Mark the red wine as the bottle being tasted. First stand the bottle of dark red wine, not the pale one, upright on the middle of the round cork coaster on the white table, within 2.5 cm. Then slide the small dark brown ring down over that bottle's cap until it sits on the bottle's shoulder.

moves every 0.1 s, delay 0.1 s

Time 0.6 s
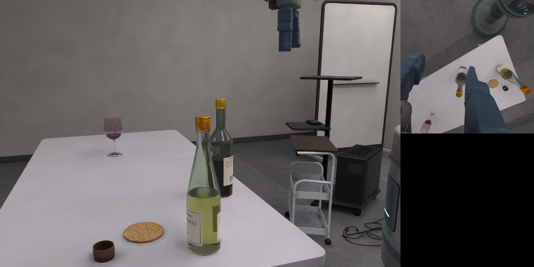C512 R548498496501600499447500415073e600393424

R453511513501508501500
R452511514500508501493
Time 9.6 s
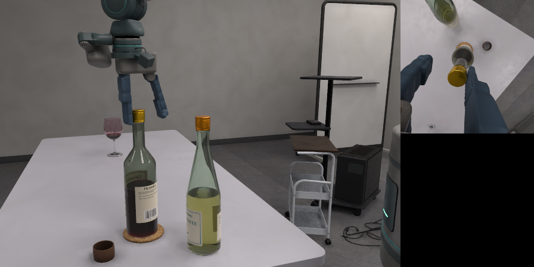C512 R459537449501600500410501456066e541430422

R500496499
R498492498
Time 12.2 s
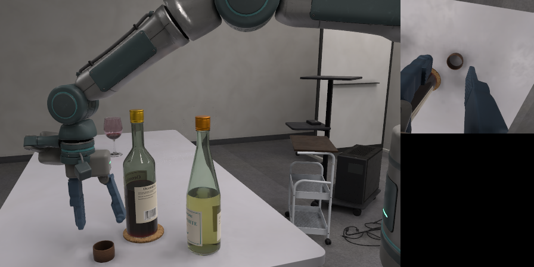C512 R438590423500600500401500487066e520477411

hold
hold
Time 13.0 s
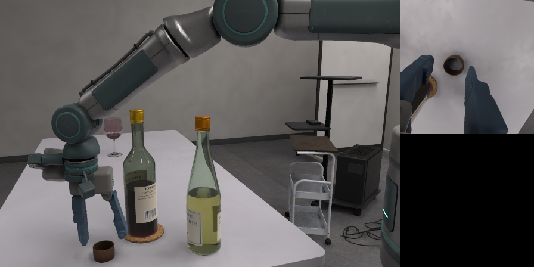C512 R439599424500600500401500487063e519485411

R504515501
R503507500
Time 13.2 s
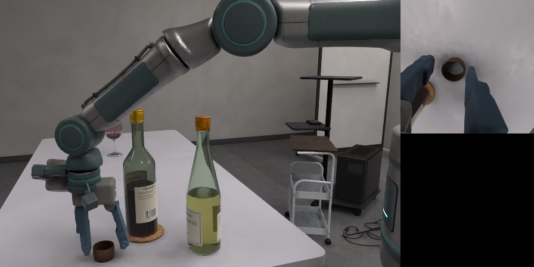C512 R439604425500600500401500487063e519487412

R502501500
hold
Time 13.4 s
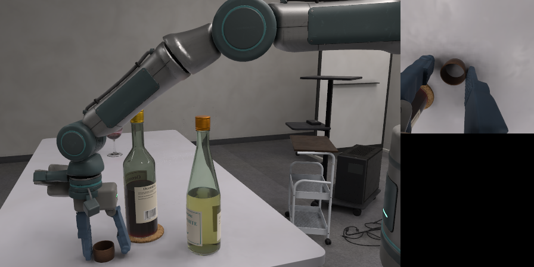C512 R440605424500600500401500487063e519488412

R502498500500500500460
R502498500500500500460
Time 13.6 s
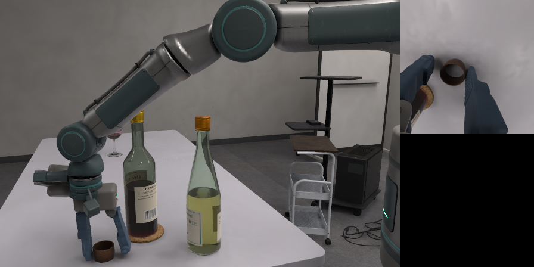C512 R440605424500600500401500487063e519488412

R502498500500500500460
R502498501500500500460
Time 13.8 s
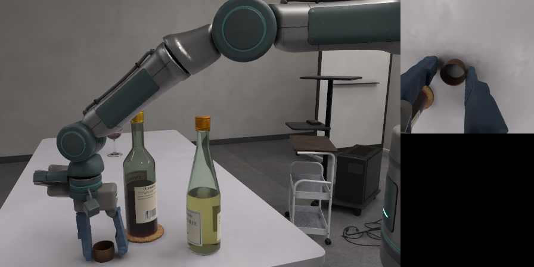C512 R440605424500600500401500487045e519488412

R502498501500500500490
R501498500500500500490
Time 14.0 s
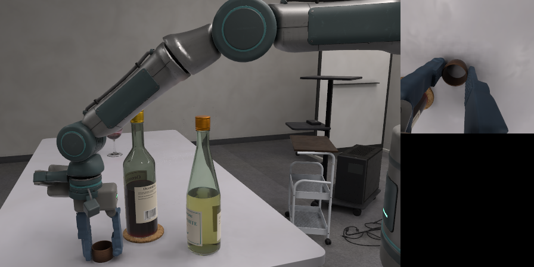C512 R440605425500600500401500487044e519488412

R501498500500500501490
hold
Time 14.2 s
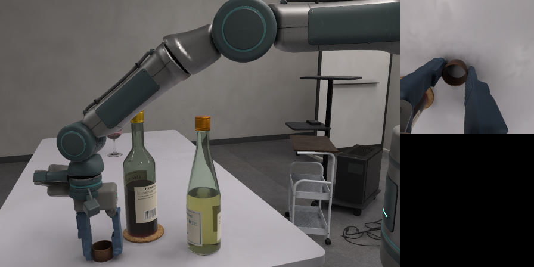C512 R439605425500600500401500487044e519488412

R502498500500500500500
hold
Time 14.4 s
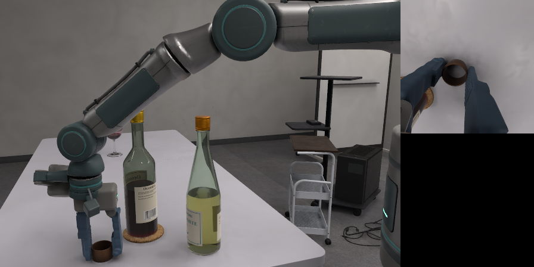C512 R440605425500600500401500487044e519488412

hold
hold
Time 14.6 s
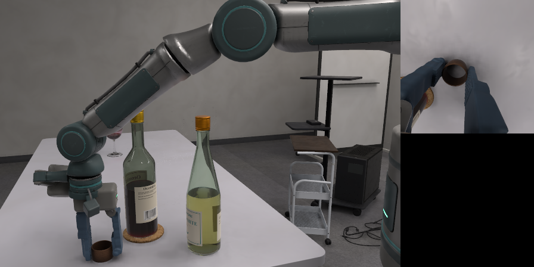C512 R439605424500600500401500487044e519488412

R502487500
R502474500
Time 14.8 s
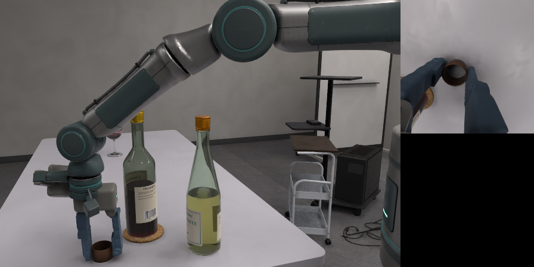C512 R439602424500600500401500487044e519486412

R502459500
R503451500
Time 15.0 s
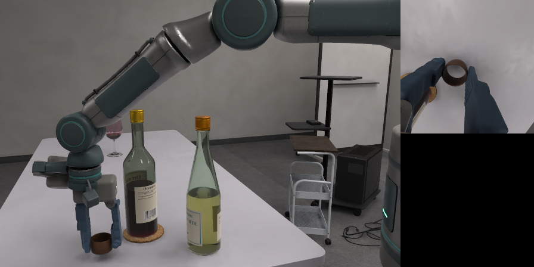C512 R440596424500600500401500487044e519479411

R502444501
R502443501
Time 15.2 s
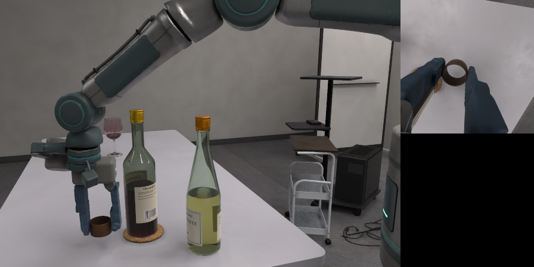C512 R440584424500600500401500487044e521469411

R502443501
R503444502
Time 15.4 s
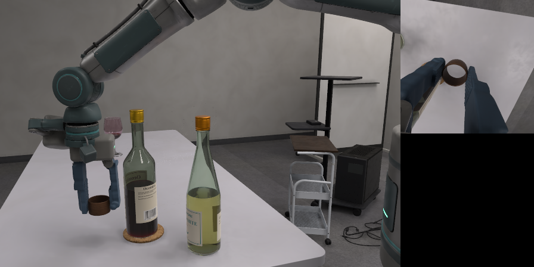C512 R440570425500600500401500487044e523461411

R504443503
R505443504
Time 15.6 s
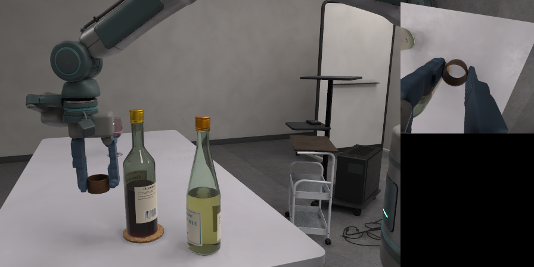C512 R440561425500600500401500487044e525453411

R505443505
R506444506
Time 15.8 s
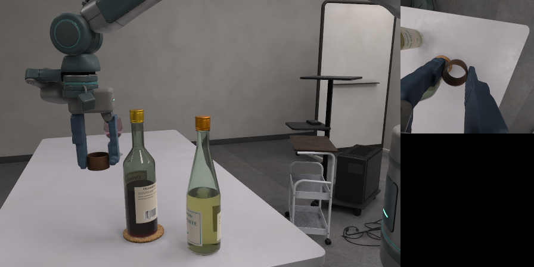C512 R441546426500600500401500487044e528447411

R508445509
R511447512
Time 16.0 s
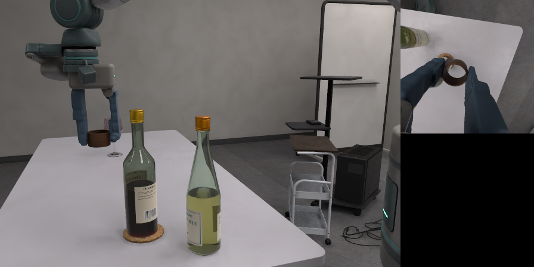C512 R442534428500600500401500487044e531441411

R514452517
R516459521
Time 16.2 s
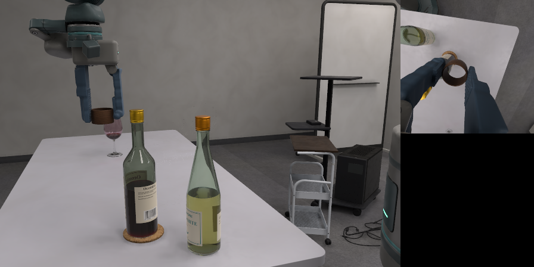C512 R444527431500600500401500487044e535435413

R520471526
R523482530
